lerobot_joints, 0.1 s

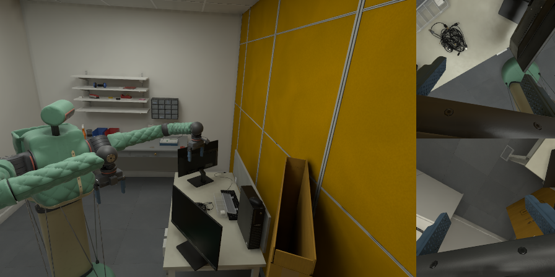R joints 101 28 -83 112 -76 98 -95, 640 31 603, 0 0 -100, 0 100 0, 110. L joints 135 88 -117 107 97 -106 20, 594 660 594, 0 0 -100, 0 -100 0, 110. Torso joints 828. Camera 1577 -397 1236, -60 73 -33, 76 65 4
{"right_j1.pos": 101.3, "right_j2.pos": 28.0, "right_j3.pos": -82.7, "right_j4.pos": 111.9, "right_j5.pos": -76.2, "right_j6.pos": 97.7, "right_j7.pos": -94.5, "right_grip.pos": 100, "left_j1.pos": 134.6, "left_j2.pos": 87.8, "left_j3.pos": -116.9, "left_j4.pos": 107.0, "left_j5.pos": 96.6, "left_j6.pos": -106.2, "left_j7.pos": 19.8, "left_grip.pos": 100, "t1.pos": 828.3}

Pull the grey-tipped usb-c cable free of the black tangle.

{"right_j1.pos": 100.9, "right_j2.pos": 27.7, "right_j3.pos": -82.5, "right_j4.pos": 111.8, "right_j5.pos": -75.9, "right_j6.pos": 96.9, "right_j7.pos": -92.7, "right_grip.pos": 100, "left_j1.pos": 134.6, "left_j2.pos": 87.7, "left_j3.pos": -116.9, "left_j4.pos": 106.9, "left_j5.pos": 96.6, "left_j6.pos": -106.2, "left_j7.pos": 19.8, "left_grip.pos": 100, "t1.pos": 828.3}
